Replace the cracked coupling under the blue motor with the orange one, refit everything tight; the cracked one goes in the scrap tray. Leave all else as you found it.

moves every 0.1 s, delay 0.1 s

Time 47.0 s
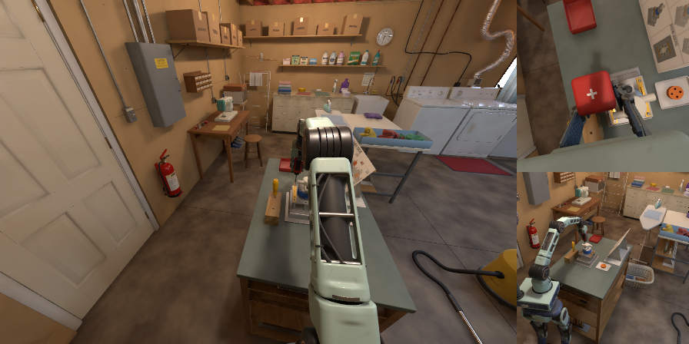C534 R552625445507592538598501481041e534541334

hold
hold
hold
hold
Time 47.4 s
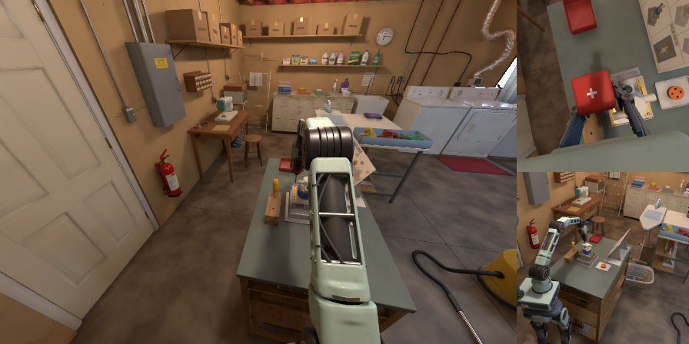C534 R552625445507592538598501481041e534541334

hold
hold
hold
hold
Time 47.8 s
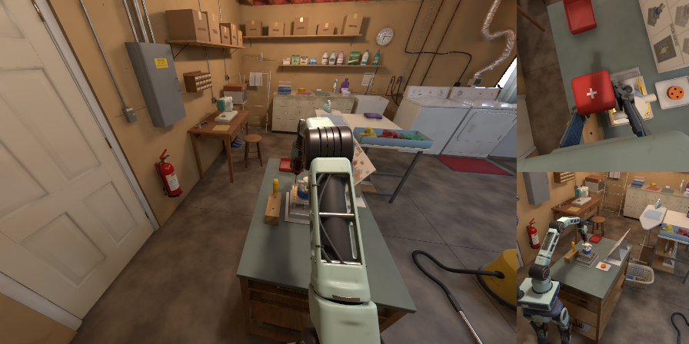C534 R552625445507592538598501481041e534541334

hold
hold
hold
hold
